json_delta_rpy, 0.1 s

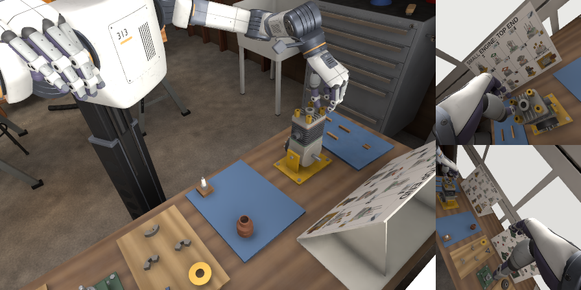R 292 -344 495, 0 0 -100, 100 0 0, 96, tips 15 -12 123, 21 106 124, 4 106 125, -13 107 122, -28 104 102. L 618 87 219, 0 0 -100, -89 46 0, 9, tips 15 -30 124, 15 -63 125, 6 -43 74, -10 -41 66, -21 -39 59. Base. Camera 659 -577 668, -37 65 -67, 91 41 -10

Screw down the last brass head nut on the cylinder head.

{"left": {"position": {"x": -1.0, "y": -0.1, "z": -1.0}, "grip": 0.04, "thumb": {"thumb_x": -0.1, "thumb_y": -4.5, "thumb_z": -0.1}, "index": {"index_x": 0.6, "index_y": 4.6, "index_z": 0.1}}}
